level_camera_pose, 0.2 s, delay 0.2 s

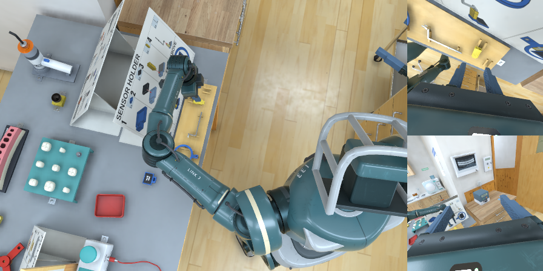R 478 862 513, -71 7 70, 70 0 72, 110. L -32 1290 544, 25 97 -4, 0 4 100, 42. Base. Camera 1385, -1 96 28, 100 1 0
R619715378429507570570500572110 L492823386525597496500504600042 B500500500

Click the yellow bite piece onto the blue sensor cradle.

L492827386525597498499502600042
